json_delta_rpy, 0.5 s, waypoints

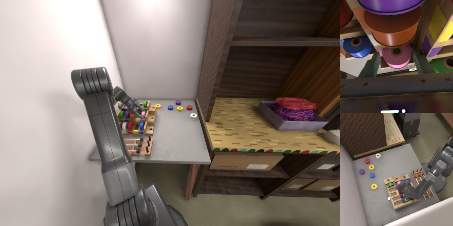R 578 -260 95, -27 -51 -81, 81 -58 10, 65. Base. Camera -97 -49 619, 66 -45 -60, -56 -83 0

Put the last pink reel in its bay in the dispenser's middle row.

{"arm": {"position": {"x": 2.3, "y": -1.2, "z": 0.2}, "rotation": {"roll": 0.0, "pitch": -0.2, "yaw": 0.1}, "grip": 0.54}, "base": {"forward": 0.1, "left": -0.1, "turn_left": 0.0}}
